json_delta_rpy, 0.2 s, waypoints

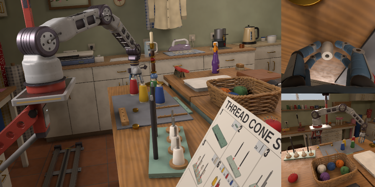R 660 569 25, 0 0 -100, 38 -92 0, 35, tips 19 -25 146, 18 26 146, -18 26 146, -18 -26 147. Base. Camera 500 -1141 458, 10 96 -27, 99 -13 -8

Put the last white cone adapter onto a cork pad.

{"arm": {"position": {"x": 0.0, "y": 0.0, "z": -1.9}, "rotation": {"roll": 0.1, "pitch": -0.1, "yaw": 0.0}, "thumb": {"thumb_x": 0.0, "thumb_y": -0.1, "thumb_z": 0.0}, "index": {"index_x": 0.0, "index_y": -0.1, "index_z": 0.1}, "middle": {"middle_x": 0.0, "middle_y": 0.7, "middle_z": 0.2}, "ring": {"ring_x": 0.0, "ring_y": 0.1, "ring_z": 0.1}}}
